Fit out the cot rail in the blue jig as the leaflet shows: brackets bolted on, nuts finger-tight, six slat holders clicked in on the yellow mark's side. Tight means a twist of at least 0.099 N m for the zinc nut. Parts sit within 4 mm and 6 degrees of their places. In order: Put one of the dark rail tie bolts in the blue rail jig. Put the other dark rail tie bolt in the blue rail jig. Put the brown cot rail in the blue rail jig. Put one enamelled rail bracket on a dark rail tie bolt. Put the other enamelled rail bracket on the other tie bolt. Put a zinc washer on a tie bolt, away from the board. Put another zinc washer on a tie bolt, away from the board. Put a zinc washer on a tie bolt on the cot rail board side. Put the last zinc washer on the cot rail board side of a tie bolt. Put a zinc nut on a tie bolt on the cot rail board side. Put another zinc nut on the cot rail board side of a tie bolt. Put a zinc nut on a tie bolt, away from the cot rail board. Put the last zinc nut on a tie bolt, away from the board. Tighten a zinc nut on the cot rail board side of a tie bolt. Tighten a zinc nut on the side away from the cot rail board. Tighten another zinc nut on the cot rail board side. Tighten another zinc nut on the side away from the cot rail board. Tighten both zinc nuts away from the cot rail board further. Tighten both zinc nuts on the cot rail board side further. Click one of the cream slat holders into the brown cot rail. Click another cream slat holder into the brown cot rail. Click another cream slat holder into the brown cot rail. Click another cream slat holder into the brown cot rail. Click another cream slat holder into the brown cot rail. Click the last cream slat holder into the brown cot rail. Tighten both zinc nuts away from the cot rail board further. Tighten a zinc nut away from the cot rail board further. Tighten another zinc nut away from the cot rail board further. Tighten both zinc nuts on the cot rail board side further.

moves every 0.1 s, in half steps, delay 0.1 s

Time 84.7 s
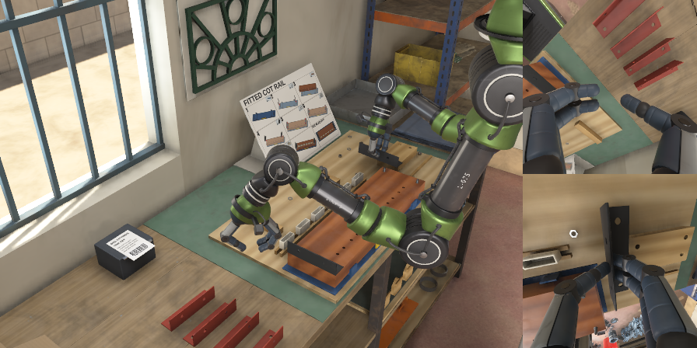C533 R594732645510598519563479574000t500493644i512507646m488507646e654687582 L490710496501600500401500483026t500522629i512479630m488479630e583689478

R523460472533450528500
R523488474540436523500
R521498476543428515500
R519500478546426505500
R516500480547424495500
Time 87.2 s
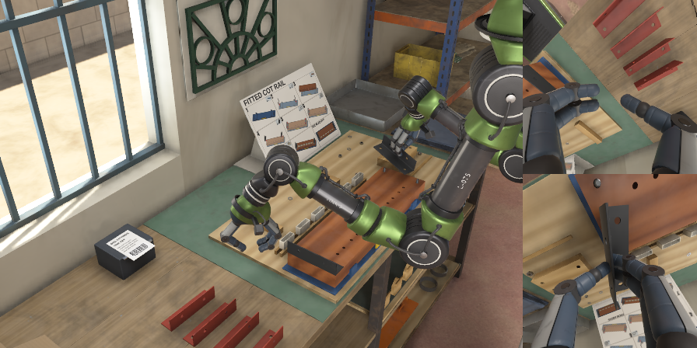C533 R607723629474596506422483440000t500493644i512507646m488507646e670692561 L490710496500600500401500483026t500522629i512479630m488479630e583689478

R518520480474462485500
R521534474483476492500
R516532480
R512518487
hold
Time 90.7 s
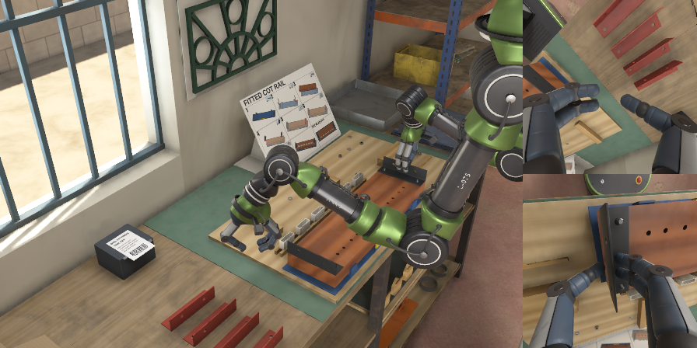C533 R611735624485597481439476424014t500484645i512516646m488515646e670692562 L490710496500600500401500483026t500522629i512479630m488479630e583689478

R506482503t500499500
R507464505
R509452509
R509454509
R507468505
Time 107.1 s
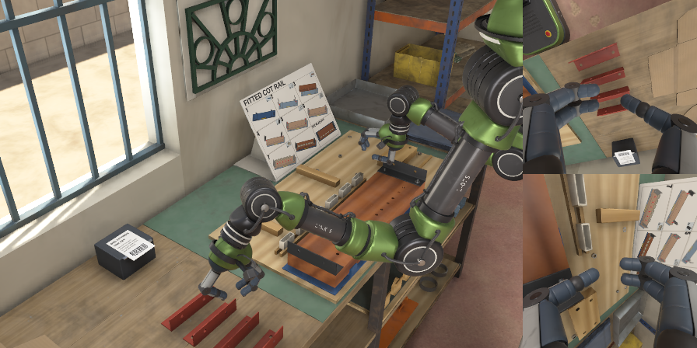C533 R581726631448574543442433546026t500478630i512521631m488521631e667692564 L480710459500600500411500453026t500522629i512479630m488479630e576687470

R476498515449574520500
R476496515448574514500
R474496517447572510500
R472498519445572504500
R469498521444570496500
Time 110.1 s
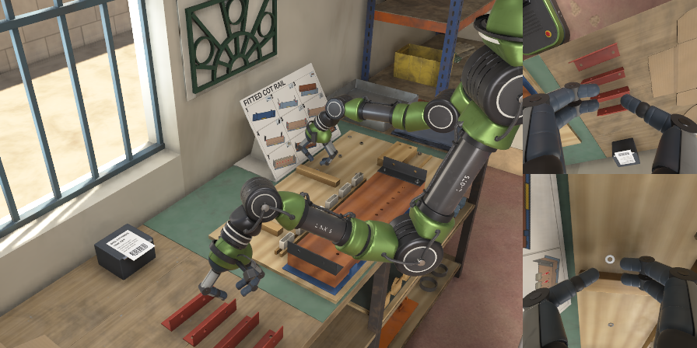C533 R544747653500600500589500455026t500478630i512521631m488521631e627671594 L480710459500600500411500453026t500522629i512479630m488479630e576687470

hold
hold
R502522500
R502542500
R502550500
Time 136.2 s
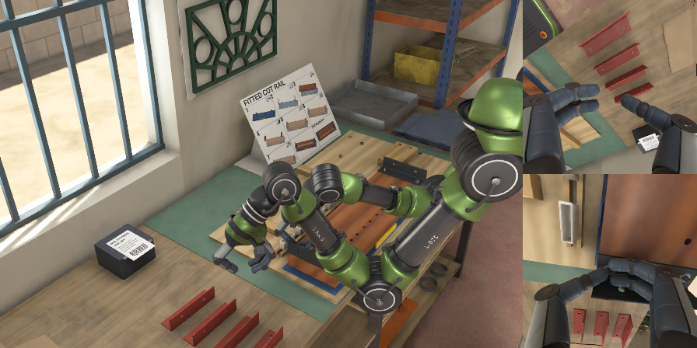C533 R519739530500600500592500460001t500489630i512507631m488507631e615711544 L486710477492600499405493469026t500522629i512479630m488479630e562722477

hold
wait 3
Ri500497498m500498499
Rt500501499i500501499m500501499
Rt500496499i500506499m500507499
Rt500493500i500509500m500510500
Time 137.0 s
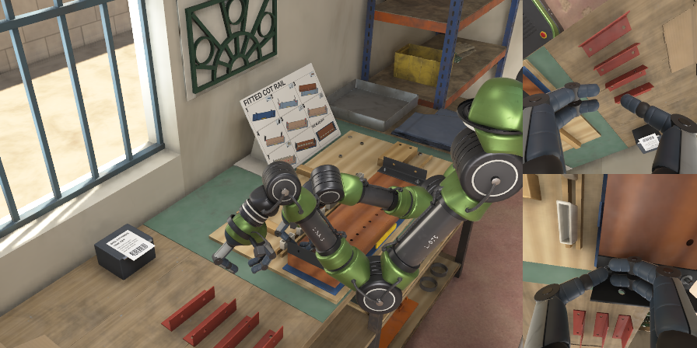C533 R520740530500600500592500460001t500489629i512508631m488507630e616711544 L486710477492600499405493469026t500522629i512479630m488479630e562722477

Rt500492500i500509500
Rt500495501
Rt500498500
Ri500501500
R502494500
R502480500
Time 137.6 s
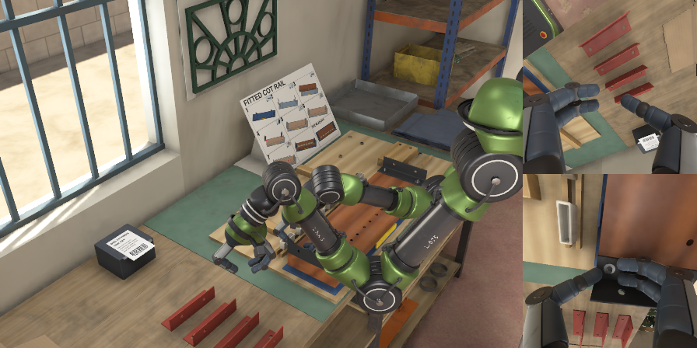C533 R520740530500600500592500460018t500482629i512517631m488517631e616711544 L486710477492600499405493469026t500522629i512479630m488479630e562722477

R502464500
R502456500
R502460500
R504474500
hold
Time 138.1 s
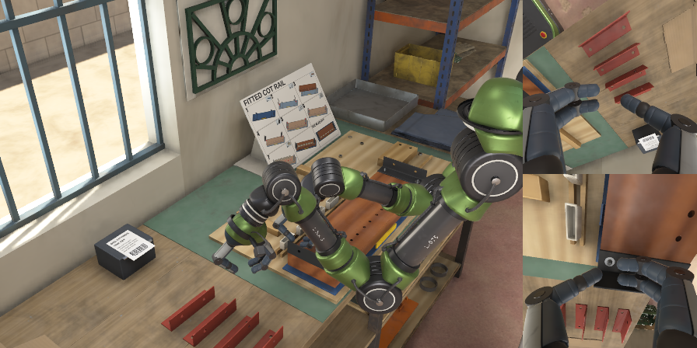C533 R519734530500600500592500460018t500482629i512517631m488517631e614709543 L486710477492600499405493469026t500522629i512479630m488479630e562722477

hold
R502496500
hold
hold
hold
R510500521500504500500t500496500i500504500m500504500
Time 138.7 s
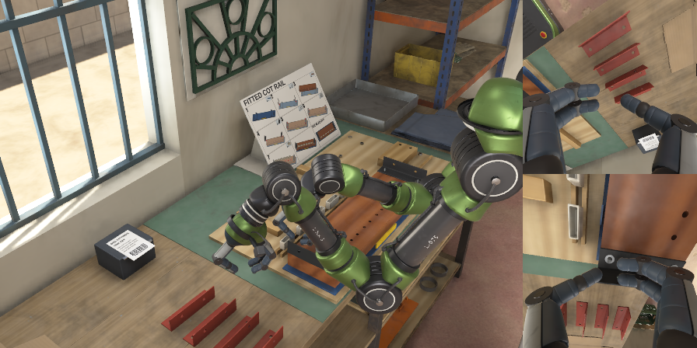C533 R519732530500600500592500460018t500482629i512517631m488517631e614709543 L486710477492600499405493469026t500522629i512479630m488479630e562722477

R517502542500508500500
R523504561500510500500
R527504565500510500500
R528504572500512500500
R529504580500514500500
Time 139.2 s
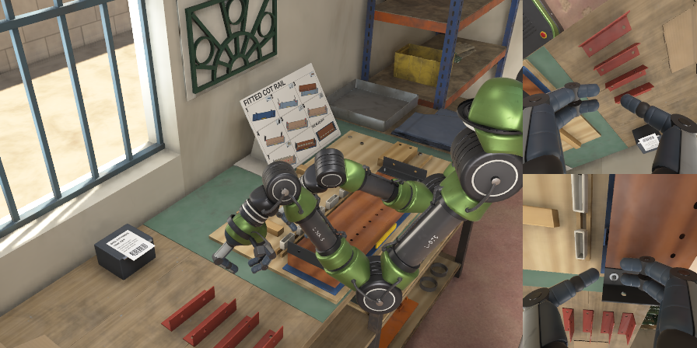C533 R523733540500600500589500455026t500478629i512521631m488521631e616712547 L486710478492600499405493469026t500522629i512479630m488479630e562722477

R539508603502518500500
R546508626502522500500
R552510643500526500500
R554510649500526500500
R556510649500526500500
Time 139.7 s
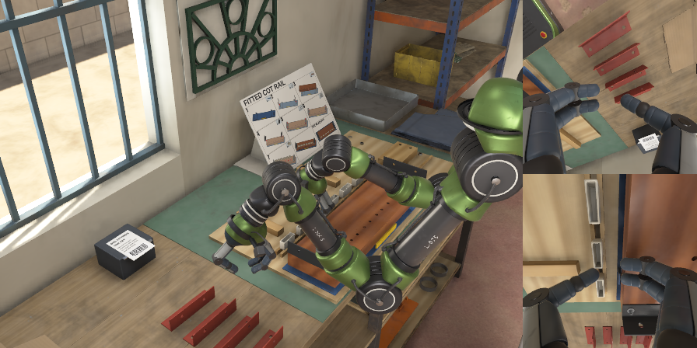C533 R531735564500600500582500442026t500478629i512521631m488521631e622717556 L486710477492600499405493469026t500522629i512479630m488479630e562722477

R556512649502526500500
R556510649502526500500
R554510649502526498500
R554510649500526498500
R554512649500526500500
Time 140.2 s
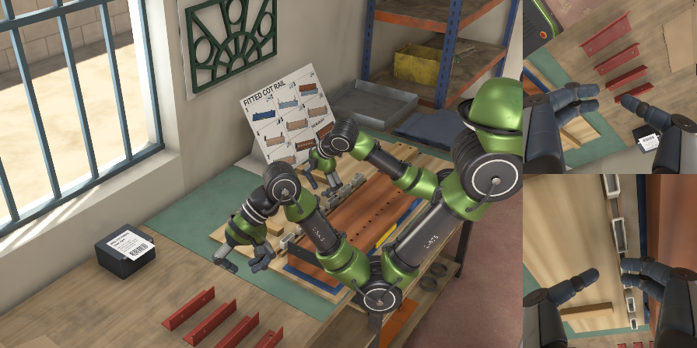C533 R542738596500600500569500428026t500478629i512521631m488521631e629721567 L486710477492600499405493469026t500522629i512479630m488479630e562722477

R556512649502526500500
R556510649502526500500
R556510647502526500500
R554508649502526500500
R554510649502526500500
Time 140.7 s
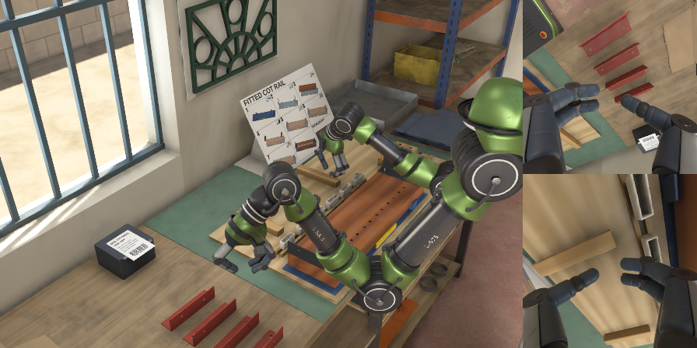C533 R552740628500600500554500416026t500478629i512521631m488521631e632721578 L486710477492600499405493469026t500522629i512479630m488479630e562722477

R556510649502526500500
R556510649502526500500
R556510649500526500500
R554510649502526500500
R554510649502526500500
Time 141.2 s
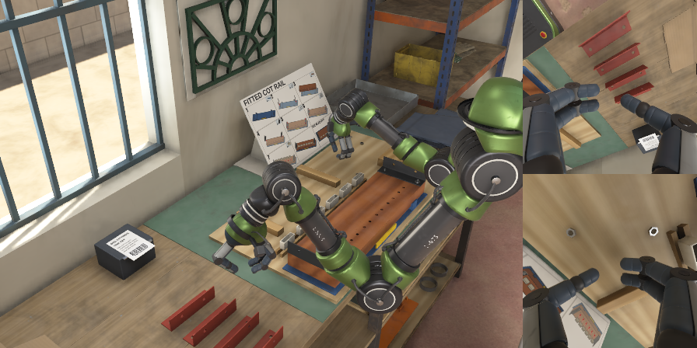C533 R563743660500600499537499407026t500478629i512521631m488521631e633717591 L486710478492600499405493469026t500522629i512479630m488479630e562722477

R556510647502526500500
R554510645502526500500
R551508637502524500500
R546508624502522500500
R537504599502518502500
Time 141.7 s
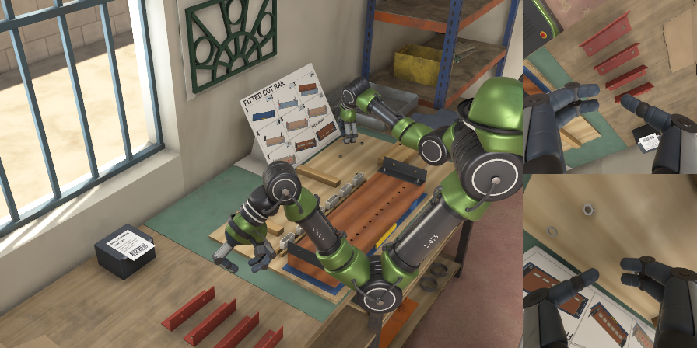C533 R574745691501600499519499402026t500478629i512521631m488521631e632707607 L486710478492600499405493469026t500522629i512479630m488479630e562722477

R530504576502514502500
R522502559502510500500
R520502553502510500500
R518502550502510500500
R519502546502510500500
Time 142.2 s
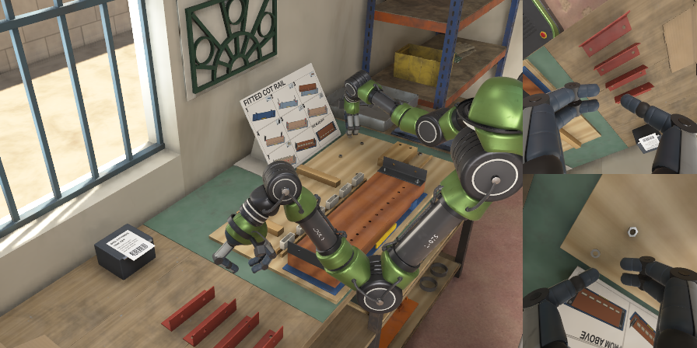C533 R579747707500600500509500400026t500478629i512521631m488521631e631697618 L486710478492600499405493469026t500522629i512479630m488479630e562722477

R514500534
hold
hold
hold
hold
hold
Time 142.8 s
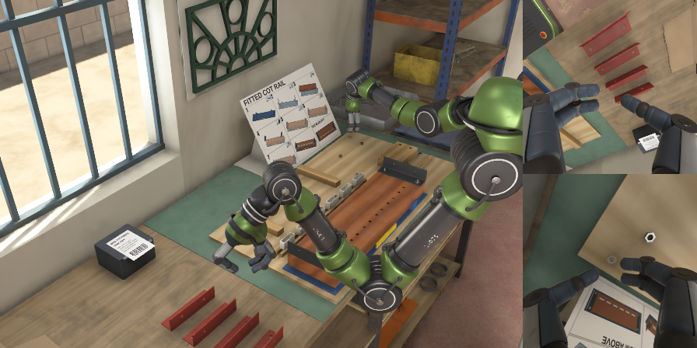C533 R581747713500600500506500400026t500478629i512521631m488521631e631692623 L486710478492600499405493469026t500522629i512479630m488479630e562722477

hold
R498498496
hold
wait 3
R502516498
R504532496
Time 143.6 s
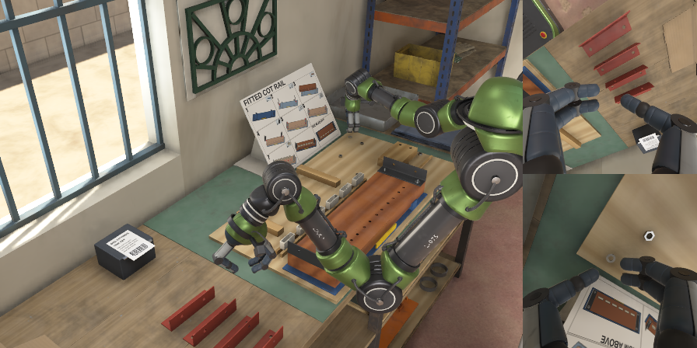C533 R580747712500600500506500400026t500478629i512521631m488521631e630692623 L486710478492600499405493469026t500522629i512479630m488479630e562722477

R504542496
R504540496
R502530498
R502520498
hold
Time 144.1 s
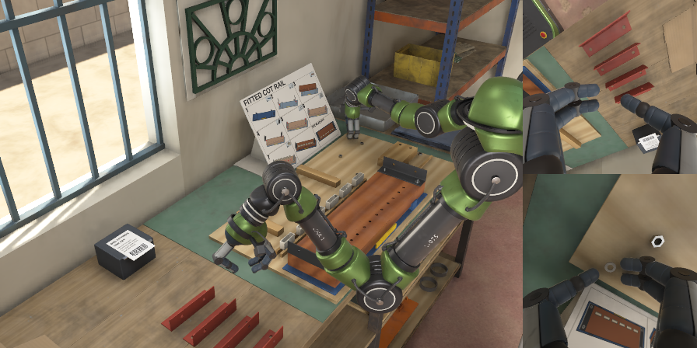C533 R581754712500600500506500400026t500478629i512521631m488521631e630692623 L486710478492600499405493469026t500522629i512479630m488479630e562722477

R502504498500500502500
R502502498
hold
hold
hold
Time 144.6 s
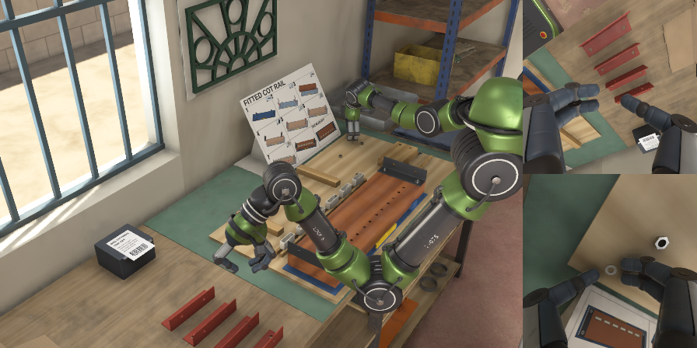C533 R581756712499600500506500400025t500478629i512521631m488521631e630691623 L486710478492600499405493469026t500522629i512479630m488479630e562722477

Rt500501501i500498500m500498500
Rt500504501i500495500m500495500
hold
Rt500504501i500495500m500495500
Rt500505501i500495500m500495500
Rt500505500i500495500m500495500
Rt500505500i500495500m500495500
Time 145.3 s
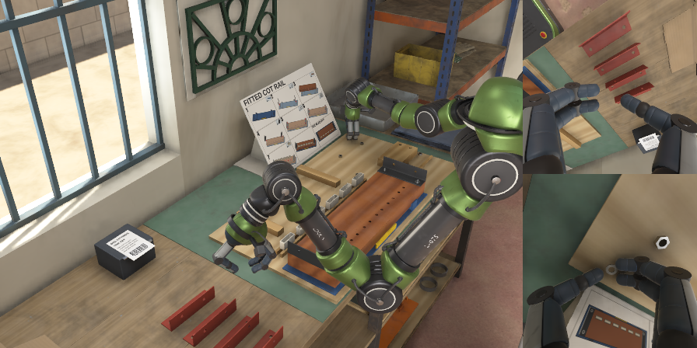C533 R581755712499600501506501400013t500484629i512515631m488514631e630691623 L486710478492600499405493469026t500522629i512479630m488479630e562722477

Rt500505500i500495500m500495500
Rt500504501i500495500m500495500
Rt500504501i500495500m500495500
Rt500504501i500495500m500495500
Rt500501499i500499499m500499499
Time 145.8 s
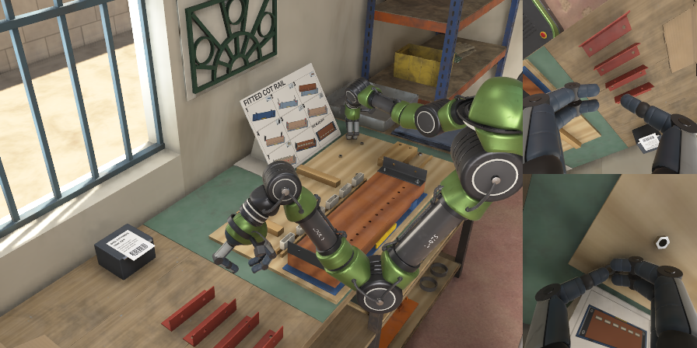C533 R581755712499600500506500400001t500490630i512509631m488509632e630691623 L486710478492600499405493469026t500522629i512479630m488479630e562722477

Rt500503497i500497497m500497497
hold
hold
hold
hold
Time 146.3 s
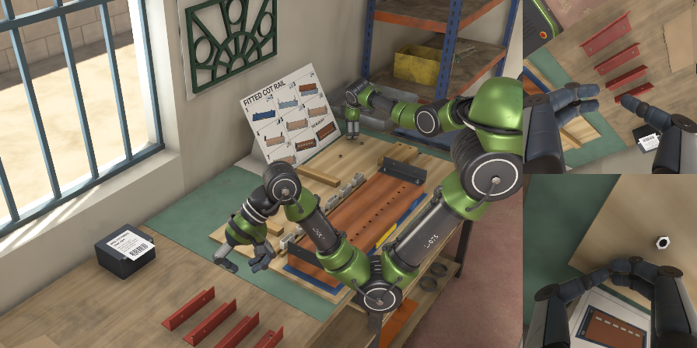C533 R581756712499600500506500400002t500490629i512509631m488509631e630691623 L486710478492600499405493469026t500522629i512479630m488479630e562722477

hold
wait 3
R502492496
R502482496
R502470498
R500458498
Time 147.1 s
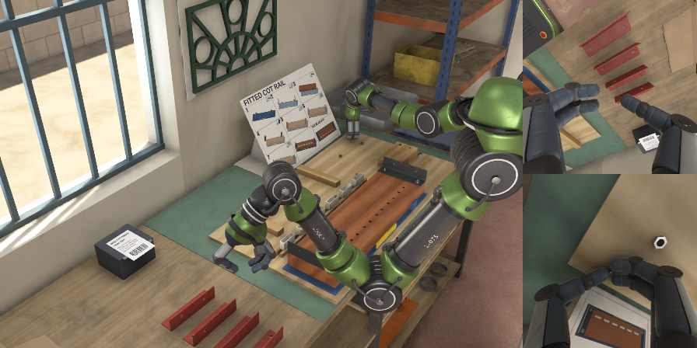C533 R581754712500600500506500400002t500490629i512509630m488508631e631692623 L486710478492600499405493469026t500522629i512479630m488479630e562722477

R503440494
R504420486
R505394474500498500500
R508380461498496500500
R514388429498490500500
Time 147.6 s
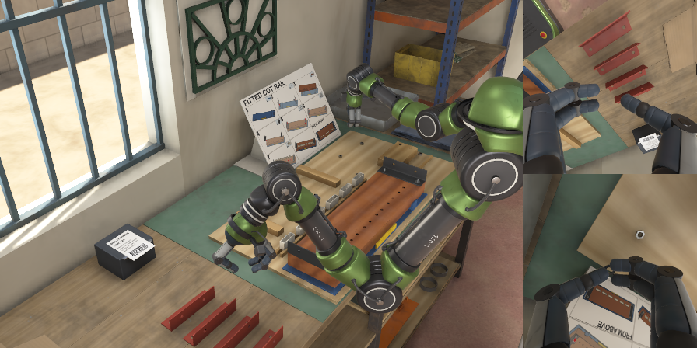C533 R581739710499600501507501400002t500490629i512509630m488508631e631694621 L486710478492600499405492469026t500522629i512479630m488479630e562722477

R520414398498484502500
R523452368498478502500
R525476354496474502500
R525492346496472502500
R527498346496472504500
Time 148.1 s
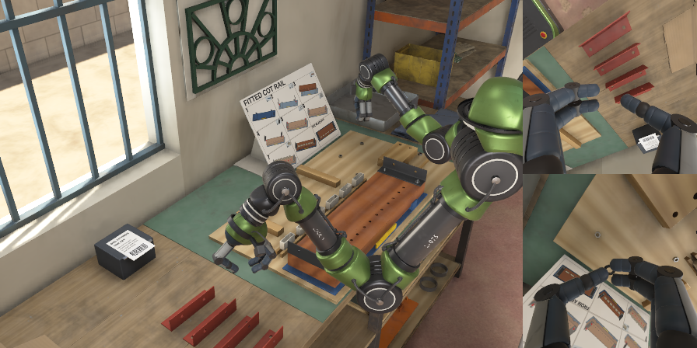C533 R585725686498600500520500402002t500490629i512509630m488508631e636707610 L486710478492600499405493469026t500522629i512479630m488479630e562722477

R528502344496472504500
R527502346496472504500
R528500344496472504500
R527502346496470504500
R525508348498468502500
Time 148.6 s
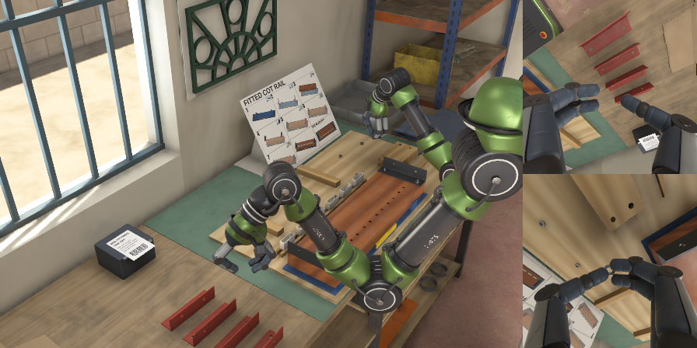C533 R591725654495600498539500408002t500490629i512509630m488508631e645722591 L486710478492600499405493469026t500522629i512479630m488479630e562722477

R524518356500468498500
R519534381503470494500
R516548415505474491500
R509542453i500498499m500498499
R504524478503490494500
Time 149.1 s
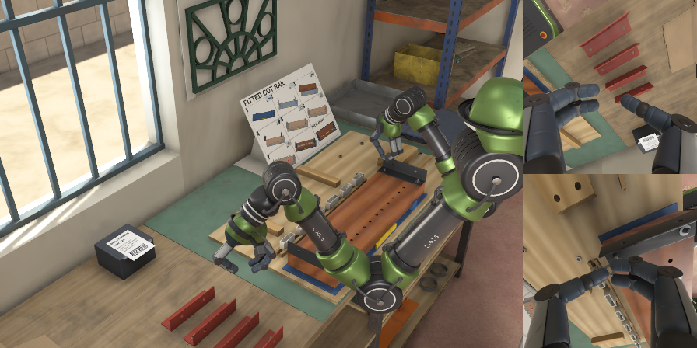C533 R595731629498600500558501418002t500490629i512509630m488508631e656730573 L486710477492600499405493469026t500522629i512479630m488479630e562722477

R503508492500496498500
hold
hold
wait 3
R502500502
hold
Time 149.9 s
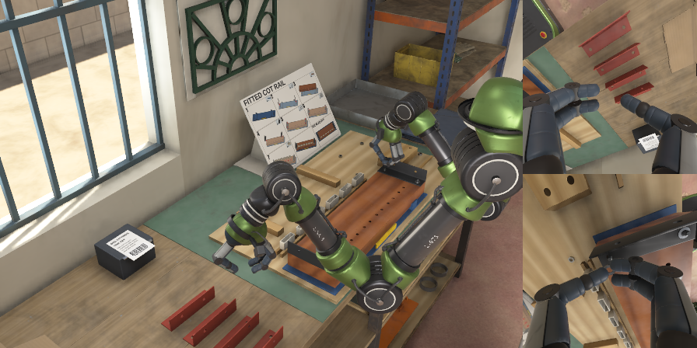C533 R595733627500600500560500420002t500490629i512509630m488508631e659730570 L486710478492600499405493469026t500522629i512479630m488479630e562722477

hold
hold
R506512501
R508522501
R510528501
R508524501
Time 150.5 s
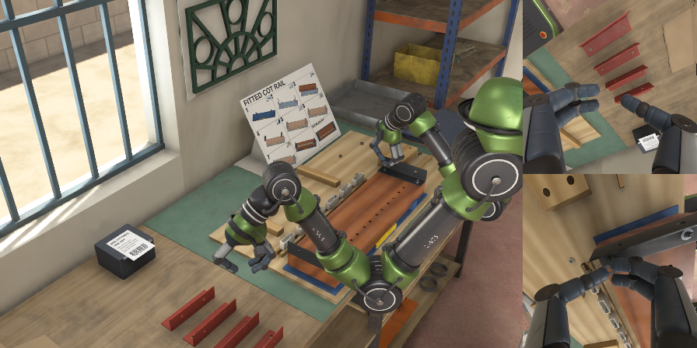C533 R596734627500600500560500420002t500490629i512509630m488508631e660731570 L486710478492600499405493469026t500522629i512479630m488479630e562722477

R504518500
R502516500
R502516500
R502514500
R502510498
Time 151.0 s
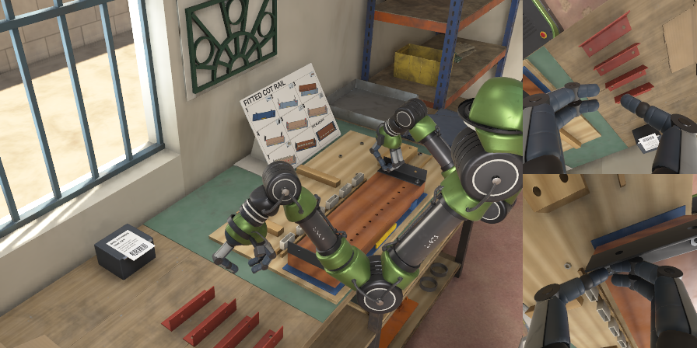C533 R596739628500600500560500420002t500490629i512509630m488508631e662731568 L486710478492600499405493469026t500522629i512479630m488479630e562722477

hold
hold
R502500500
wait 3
Ri500499500
Rt500501500m500499500
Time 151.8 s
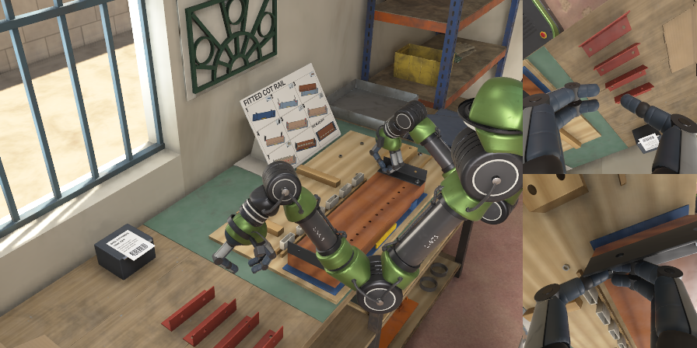C533 R596740628500600500560500420002t500490629i512509630m488508631e663731567 L486710478492600499405493469026t500522629i512479630m488479630e562722477

Rt500499500i500501500m500501500
Rt500497500i500502500m500503500
Rt500496500i500504500m500504500
Rt500495500i500506500m500506500
Rt500495500i500506500m500506500
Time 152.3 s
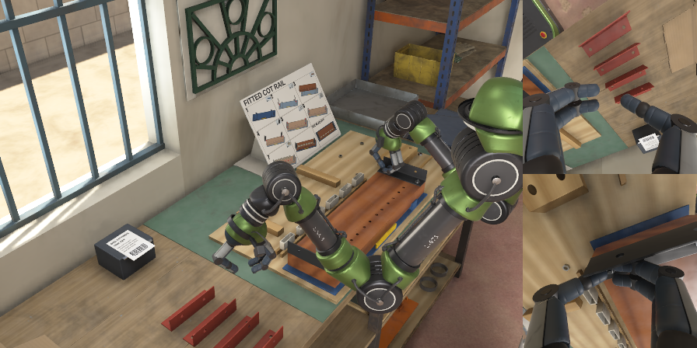C533 R596740628500600500560500420006t500487629i512510631m488511631e663731567 L486710478492600499405493469026t500522629i512479630m488479630e562722477

Ri500505500m500505500
hold
hold
R502494500
R502482500
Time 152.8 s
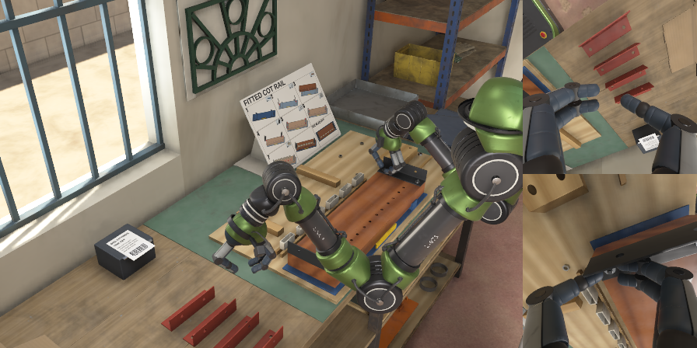C533 R596740628500600500560500420017t500483629i512517631m488517631e663731567 L486710478492600499405493469026t500522629i512479630m488479630e562722477

R502468500
R502460500
R502460498
R502472498
R502484500
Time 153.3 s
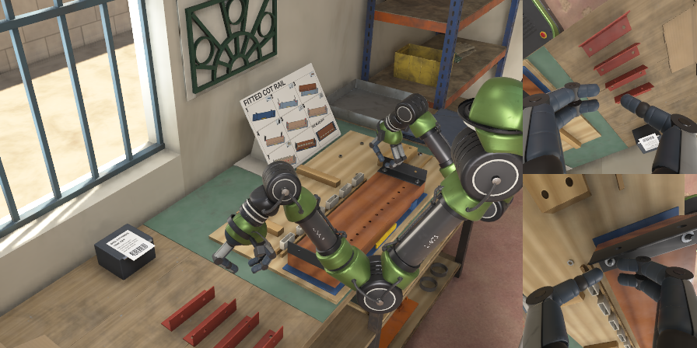C533 R596734628500600500560500420017t500483629i512517631m488517631e660731570 L486710478492600499405493469026t500522629i512479630m488479630e562722477

hold
hold
hold
R490476521495510506500i500499500m500499500
R475454547493518509500
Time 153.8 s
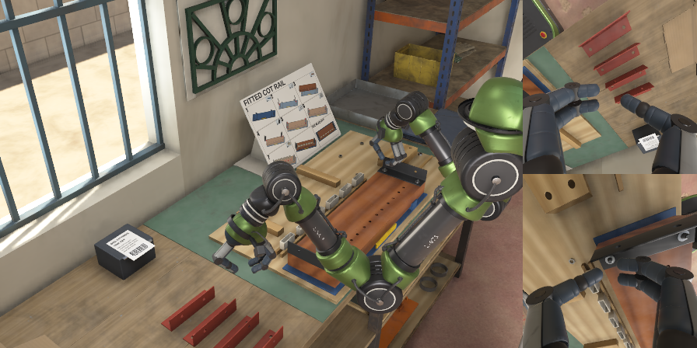C533 R596733628500600500560500420017t500483629i512517631m488517631e659730570 L486710478492600499405493469026t500522629i512479630m488479630e562722477

R452450585495524507500
R435466613498524502500
R425484632500522498500
R420494638502522496500
R420504638504520496500
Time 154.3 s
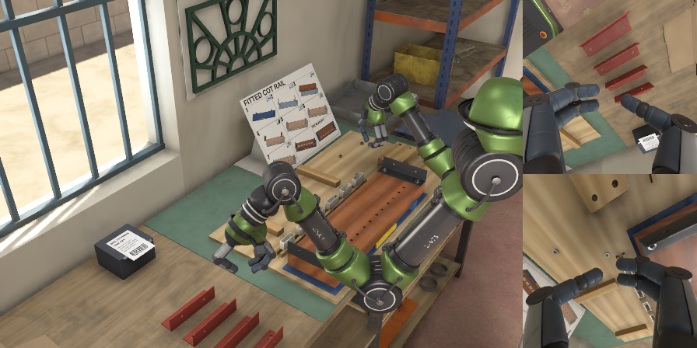C533 R584726648497600497546499411016t500483629i512516631m488516631e645724585 L486710478492600499405493469026t500522629i512479630m488479630e562722477

R422518634507520495500
R435554613504514496500
R450590589504510498500
R467606557
R482598534
